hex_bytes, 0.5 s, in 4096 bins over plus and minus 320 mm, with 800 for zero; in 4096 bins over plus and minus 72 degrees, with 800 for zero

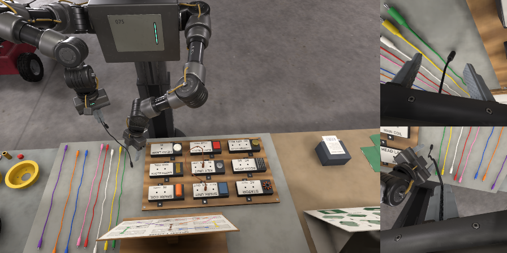R -349 685 573, 0 100 0, -88 0 -48, 3. L -283 960 581, -28 91 -31, 75 0 -66, 70. Base. Camera 1032, 0 79 62, 100 0 0

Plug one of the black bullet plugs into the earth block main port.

8037FE7F9800800800FFF8058008028008008005EF800800800
